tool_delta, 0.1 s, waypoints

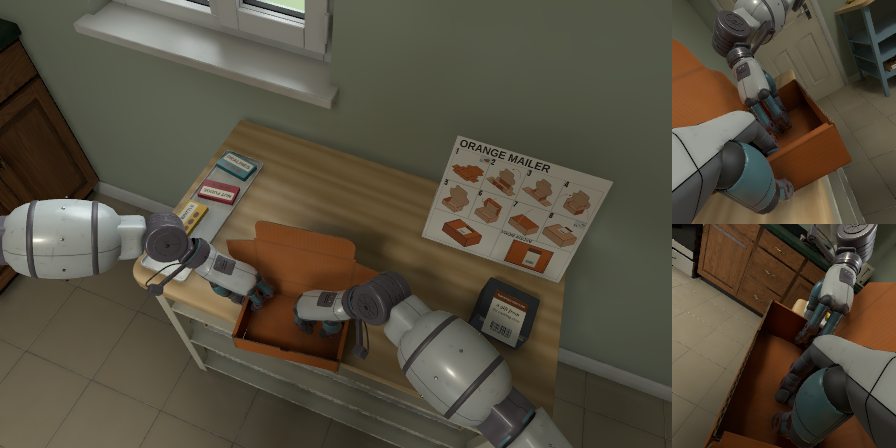R 14 981 386, 0 100 0, -92 0 39, 13, tips 22 42 152, 30 74 154, 6 77 154. L -148 969 443, 15 99 -2, -98 16 15, 4, tips 21 -53 152, 29 -76 153, 6 -79 152. Base. Camera 1823, 5 82 57, 100 -6 0

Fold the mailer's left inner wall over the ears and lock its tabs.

R500500510499500500504t500498501i500503501m500500500 L500500510485500500496t503475489i500512496m500506498 B500500500
